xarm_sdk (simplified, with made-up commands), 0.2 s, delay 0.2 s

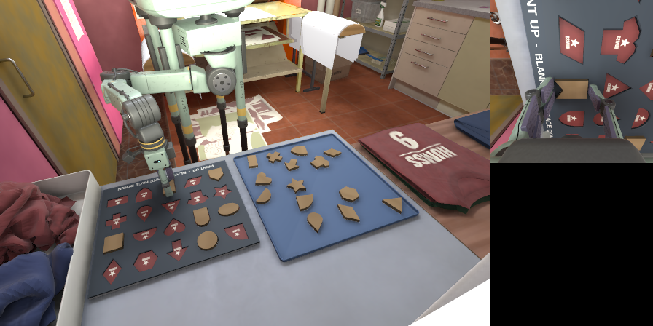R 499 -326 30, 0 0 -100, 98 -19 0, 61. Base. Camera 1099 -360 558, -68 34 -65, 49 87 -5
arm.set_servo_cartesian([498.9, -326.3, 29.9, -180.0, 0.0, 78.8])
arm.set_gripper_position(429)
base.move(0.0, 0.0, 0.0)

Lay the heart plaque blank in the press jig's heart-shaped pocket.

arm.set_servo_cartesian([499.3, -325.2, 42.3, -180.0, 0.1, 79.0])
base.move(-0.3, -0.2, 0.0)
